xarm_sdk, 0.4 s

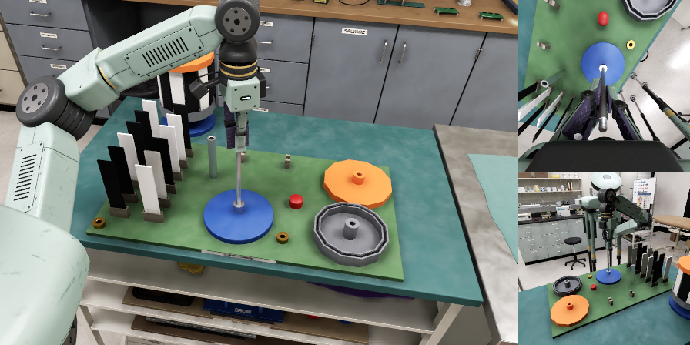R 645 -170 227, -1 0 -100, -83 -56 0, 8. Base. Camera 43 -368 693, 73 19 -65, 27 -96 3
arm.set_servo_cartesian([644.9, -170.1, 226.5, 179.7, 0.1, -55.7])
arm.set_gripper_position(59)
base.move(0.0, 0.0, 0.0)

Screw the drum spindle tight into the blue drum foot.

arm.set_gripper_position(144)
